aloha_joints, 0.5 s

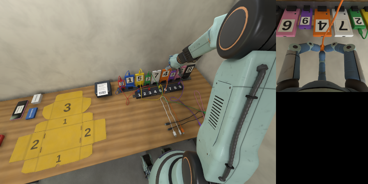R joints 22 22 106 58 18 -133, 572 -179 993, 58 0 -81, 41 86 30, 10, tips 0 -13 132, 11 9 132, -10 6 131. Torso joints 270. Base. Camera 44 192 1509, 56 -14 -82, -24 -97 0
[0.392, 0.391, 1.851, 1.010, 0.322, -2.320, 0.07, 0.000, -0.013, 0.132, 0.011, 0.009, 0.132, -0.010, 0.006, 0.131, 0.270, 0.000, 0.000, 0.000]

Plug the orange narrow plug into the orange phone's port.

[0.372, 0.495, 1.804, 1.174, 0.280, -2.476, 0.05, 0.000, -0.013, 0.132, 0.009, 0.007, 0.130, -0.010, 0.006, 0.131, 0.270, 0.000, 0.000, 0.000]
